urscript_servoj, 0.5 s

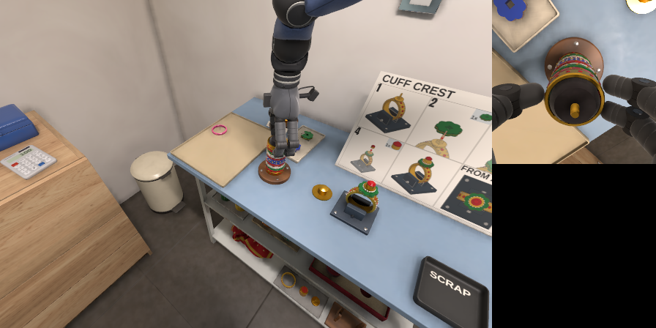R joints 131 10 -121 113 -54 29 -12, 634 71 121, -1 0 -100, -92 -40 1, 58, tips 0 -42 169, 15 38 168, -15 39 168. Torso joints 513. Camera 134 20 532, 68 20 -71, 28 -96 0
servoj([2.2916, 0.1770, -2.1093, 1.9805, -0.9370, 0.5049, -0.2121])
rq_move(158)
set_thumb([0.000, -0.042, 0.169])
set_index([0.015, 0.038, 0.168])
set_middle([-0.015, 0.039, 0.168])
set_torso([0.513])

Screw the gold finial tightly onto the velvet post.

servoj([2.3881, 0.1868, -2.0973, 1.9547, -0.9441, 0.6215, -0.4091])
rq_move(194)
set_thumb([0.000, -0.029, 0.159])
set_index([0.015, 0.028, 0.160])
set_middle([-0.015, 0.028, 0.160])
